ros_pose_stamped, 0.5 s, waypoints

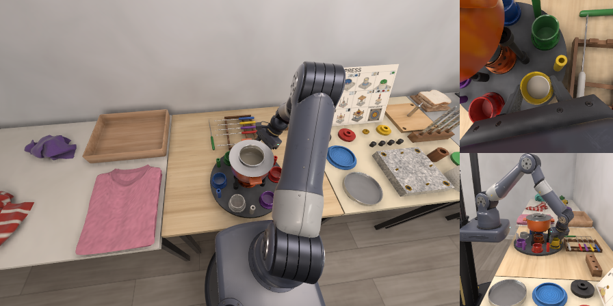R 501 -45 59, -19 46 -87, 92 39 0, 57. Base. Head -7 54. Camera 14 144 765, 58 -7 -81, -12 -99 0
pose: {position: {x: 0.5014, y: -0.0452, z: 0.0588}, orientation: {x: -0.535, y: -0.804, z: -0.145, w: 0.215}}
gripper: {position: 0.0566}
base: {forward: 0.0000, left: 0.0000, turn_left: 0.000}
head: {pan: -0.120, tilt: 0.950}

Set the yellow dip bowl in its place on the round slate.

pose: {position: {x: 0.5002, y: -0.0472, z: 0.0593}, orientation: {x: -0.535, y: -0.804, z: -0.145, w: 0.215}}
gripper: {position: 0.0446}
